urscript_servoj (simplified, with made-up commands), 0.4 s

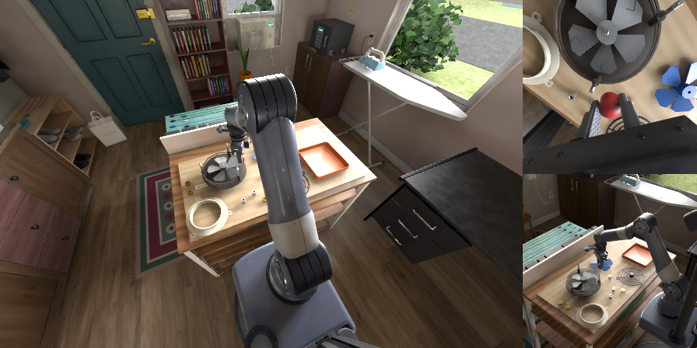R joints 0 44 75 0 61 -62, 571 3 199, 0 1 -100, 88 -47 -1, 31. Torso joints 578. Base. Head -22 52. Camera 11 126 797, 57 -23 -79, -37 -93 0
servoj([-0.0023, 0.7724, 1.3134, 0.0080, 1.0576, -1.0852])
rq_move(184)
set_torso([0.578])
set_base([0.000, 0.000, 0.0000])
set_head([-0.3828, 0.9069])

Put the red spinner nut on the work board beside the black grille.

servoj([0.0956, 0.6827, 1.4769, 0.0016, 0.9825, -0.3470])
rq_move(202)
set_head([-0.3799, 0.9041])
